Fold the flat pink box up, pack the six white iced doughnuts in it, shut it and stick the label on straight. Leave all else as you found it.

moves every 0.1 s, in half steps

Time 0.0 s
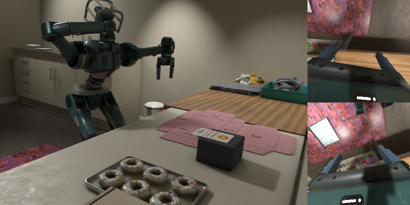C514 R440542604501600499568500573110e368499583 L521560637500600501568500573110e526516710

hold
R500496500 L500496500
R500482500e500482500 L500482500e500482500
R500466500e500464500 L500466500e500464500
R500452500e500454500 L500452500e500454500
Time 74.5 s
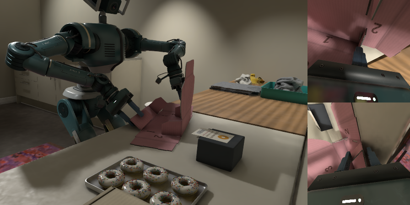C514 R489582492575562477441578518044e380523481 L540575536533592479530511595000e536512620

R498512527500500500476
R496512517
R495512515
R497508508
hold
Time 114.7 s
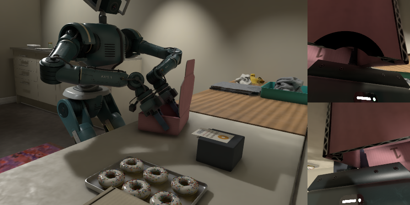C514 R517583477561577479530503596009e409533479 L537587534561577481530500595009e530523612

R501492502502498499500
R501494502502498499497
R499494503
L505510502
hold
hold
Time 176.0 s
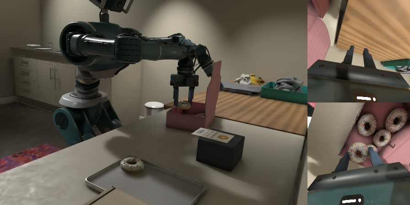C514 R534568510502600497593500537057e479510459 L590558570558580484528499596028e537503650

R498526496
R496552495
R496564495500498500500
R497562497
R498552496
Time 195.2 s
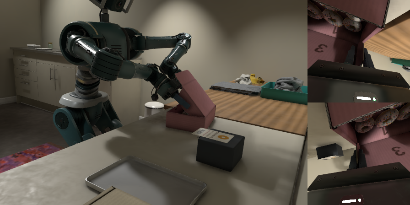C514 R539565495576554465545494589003e464523448 L558566547573561470534506594025e543502627

L449510519512502528507
L449510519512502528500
L457508522508502525497e495486515
L484504539504500516500
L516498558502500506497
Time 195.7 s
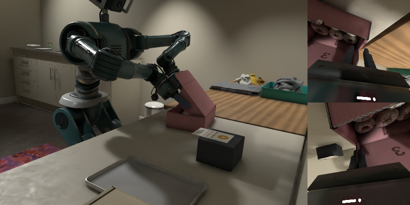C514 R539565495577554465545494589003e464523448 L547568553558577474534506594029e542499632

L539496577503504501500
L550496579504512500497e462494611
L554502547510532502500e464488589
L554508504514552503497e476484547
L553512476517564504500e491480510
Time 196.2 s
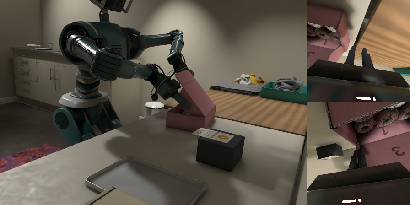C514 R539565495576554465545495589003e464523448 L557568567552580469548503588020e534497654

L551512466517568504497e502474484
L546510465517566504500e508474473
L543508467517562504497
L541508470514560503500e517506463
L540508470514558503497e520540470
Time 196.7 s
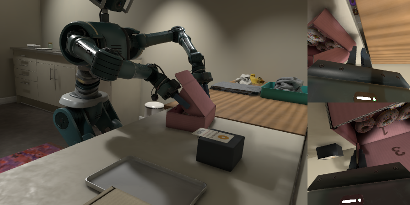C514 R539565495576554465545495589003e464523448 L571571558524587458591496542014e537493647

L539512473514560503500e523556462
L542514471517564504497e524552444
L546512470517568504500e524540423
L544512466517568504497
L535512459514562503500
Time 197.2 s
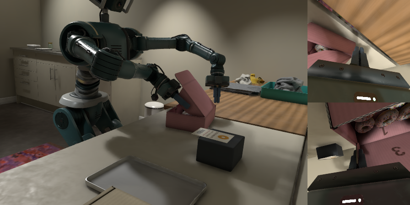C514 R539565495576554465545495589003e464523448 L582574551496593465599498485000e543505630

L515514444510550502500
L494514429507534501500
L473512420504516500500
L463510422e493500438
L463508437
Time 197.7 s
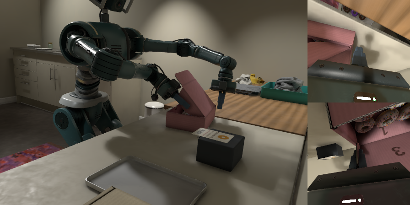C514 R539565495576554465545495589003e464523448 L580577533485595472591502459000e543510606

L469506452
L475506467
L480504478
L489502489
hold
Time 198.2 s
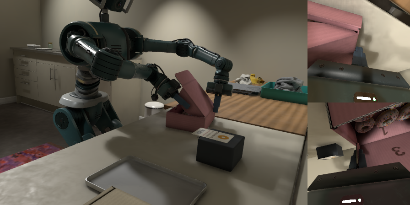C514 R539565495576554465545495589003e464523448 L574578524486595472592502460000e542510602

hold
R502502499502502499510
R499502503503502501516
R485504511506500510500
R465506521510500520513 L500500500
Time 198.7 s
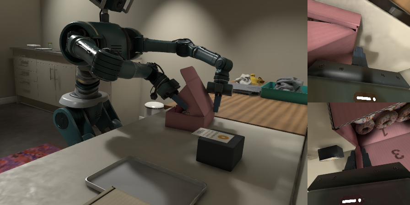C514 R537566497574559467545494589023e464523448 L574578524486595472592502460000e542510602

R454508524513500525500
R452508525513498527506e499486498
R454508524513498527500
R456506519512498523497
R460502487508500514500
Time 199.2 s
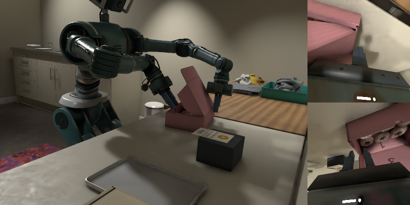C514 R525567502559577475545494589029e463521447 L574578524486595472592502460000e542510601

R465498452502500506497
R465494426501498502500
R464488429499494503497
R481472495493478509500e473472487
R504456572488458518497e560464518
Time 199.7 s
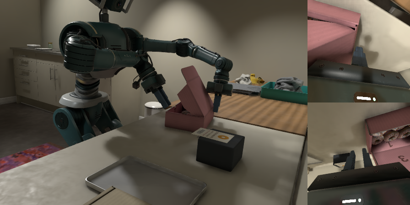C514 R518563493557580480535499593019e446516439 L574578524486595473592502460000e542510601

R523450616486446523500e611456542
R526452624485442526497
R524456615485440526500
R526460604485440526497
R526466587485438526500
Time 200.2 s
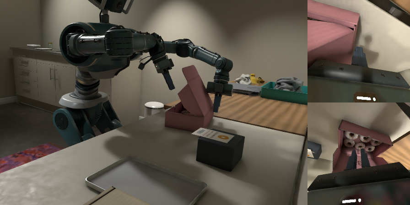C514 R524552523544590495481515597013e472505453 L574578524486595473592502460000e542511601

R527472575485438526497
R526476563484438524500
R524480553484438524497e544472553
R524486542485438526500
R523490534485438526497
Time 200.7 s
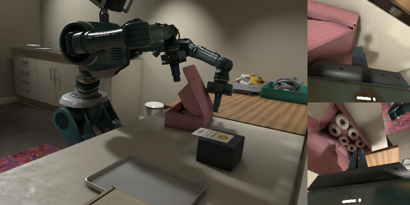C514 R530546537522597499429517569001e485498468 L574578524486595472592502460000e542510601

R522494528485438526500
R521494524484442524500
R514498514489462515500
hold
hold
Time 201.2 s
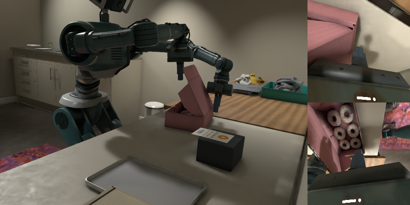C514 R533546541509600496409510540000e492498478 L574578524486595473592502460000e542510601

hold
hold
R518506492500498500500
R535514485
R535522485499498498500
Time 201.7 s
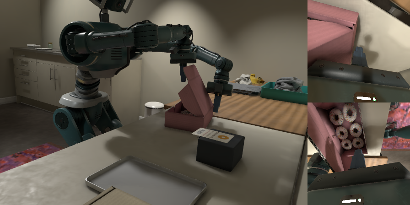C514 R537547540509600496408510539000e492499478 L574578524486595472592502460000e542510601

R522526491
R498528501498498496500
R477536507498500494500
R468544511498500494500
R470546511498500494500e497508493
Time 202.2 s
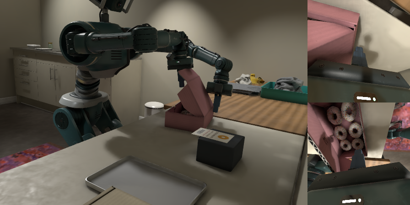C514 R535554541516599494409517538000e492502477 L574578524486595472592502460000e542510602

R475548508496500491500e498508494 L500500500
R484550504493500483500e500512500 L499500503
R497552499488500477500e503516503 L497500503e502494504
R508550494486500471500 L496500502
R518544490486500467500 L496500502500498500500
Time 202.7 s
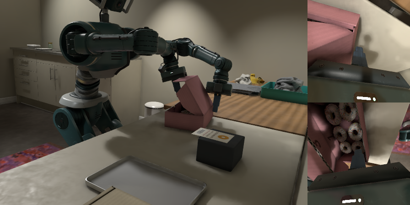C514 R534566541535593485415538535000e492504477 L573578525486595472592502460000e542510602

R525542487485500465500 L497504503
R532536484486500467500 L497502503
R534534483487500469500
R540530481485500469500
R544528480485500469500
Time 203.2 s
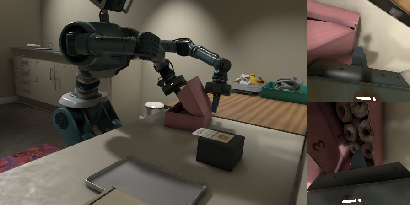C514 R542573538558578476428563530000e494508480 L572578525486595473592502461000e543509603

R545522479488500472500
R542518480490500476500e507508512
R529510486492500486500e507502512
hold
R504502498500500500500
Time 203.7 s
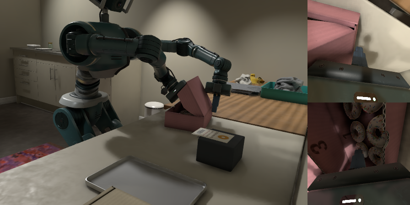C514 R551576534571564471441577524000e495510483 L572578525486595473592503461000e542510603

hold
R498502501502500504500
R478496509506500515500
R456486519512500528500
R448468522516500539500
